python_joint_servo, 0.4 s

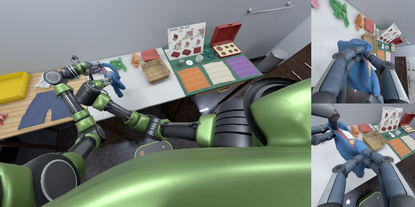R joints -54 29 99 -31 -82 129, 562 149 1148, 71 -47 -53, -38 -88 28, 0, tips 0 -6 146, 12 6 147, -12 3 147. L joints 17 23 99 83 -85 95, 676 191 1148, 58 -54 -61, -4 -77 64, 0, tips 0 7 146, 12 -5 147, -12 -5 147. Torso joints 673. Base. Camera 88 -13 1658, 42 -12 -90, -27 -96 0
right.servo_j([-0.941, 0.501, 1.732, -0.541, -1.433, 2.250])
right.gripper.move(0.000)
right.move_thumb(0.000, -0.006, 0.146)
right.move_index(0.012, 0.006, 0.147)
right.move_middle(-0.012, 0.003, 0.147)
left.servo_j([0.295, 0.408, 1.732, 1.450, -1.489, 1.662])
left.gripper.move(0.000)
left.move_thumb(0.000, 0.007, 0.146)
left.move_index(0.012, -0.005, 0.147)
left.move_middle(-0.012, -0.005, 0.147)
torso.move(0.673)
base.move(0.000, 0.000, 0.000)

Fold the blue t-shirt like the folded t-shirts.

right.servo_j([-0.938, 0.503, 1.728, -0.538, -1.431, 2.249])
right.move_thumb(0.000, 0.024, 0.127)
right.move_index(0.012, -0.017, 0.135)
right.move_middle(-0.012, -0.020, 0.134)
left.servo_j([0.294, 0.411, 1.725, 1.450, -1.488, 1.660])
left.move_thumb(0.000, -0.022, 0.127)
left.move_index(0.012, 0.017, 0.134)
left.move_middle(-0.012, 0.019, 0.134)
base.move(-0.021, -0.002, 0.016)
